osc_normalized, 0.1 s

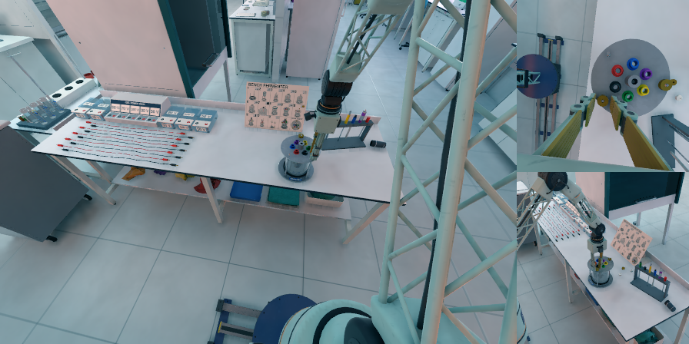R 748 72 213, -1 0 -100, 100 1 -1, 38. Base. Camera 55 224 865, 62 11 -78, 18 -98 0

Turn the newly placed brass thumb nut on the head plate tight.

[-0.001, 0.000, -0.006, 0.000, 0.000, 0.241, 0.57, 0.000, 0.000, 0.000]
